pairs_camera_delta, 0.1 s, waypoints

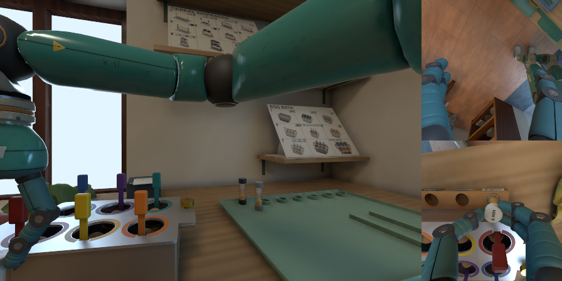R -240 129 196, 1 100 -2, -98 1 -20, 19, tips 0 -18 145, 12 18 146, -12 19 146. L -429 -13 -330, 0 100 0, 70 0 72, 126, tips 0 75 145, 12 -74 147, -12 -74 147. Base. Head -46 0. Camera 230, 0 -100 0

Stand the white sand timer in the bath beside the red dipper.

R: position x=+0 y=+0 z=+0 grip=+6 thumb thumb_x=+0 thumb_y=-4 thumb_z=+0 index index_x=+0 index_y=+3 index_z=+0 middle middle_x=+0 middle_y=+3 middle_z=+0 | L: position x=+1 y=+1 z=+1 rotation rx=-0.2 ry=+0.0 rz=-0.1 | base forward=+0 left=+0 turn_left=+0.0 | head pan=+0.3 tilt=+0.0
